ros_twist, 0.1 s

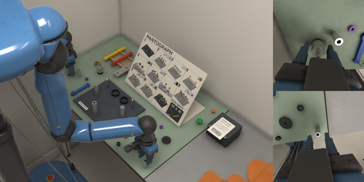R 322 -407 857, 0 0 -100, -1 -100 0, 36. L 430 317 814, 0 0 -100, -26 -97 0, 53. Base. Camera -290 -1011 2146, 47 51 -72, 74 -67 0

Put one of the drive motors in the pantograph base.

right_twist: {linear: {x: 0.000, y: 0.000, z: 0.000}, angular: {x: 0.00, y: 0.00, z: 0.00}}
right_gripper: {position: 0.036}
left_twist: {linear: {x: 0.000, y: 0.000, z: 0.000}, angular: {x: 0.00, y: 0.00, z: 0.00}}
left_gripper: {position: 0.013}
cmd_vel: {linear: {x: 0.000, y: 0.000}, angular: {z: 0.00}}
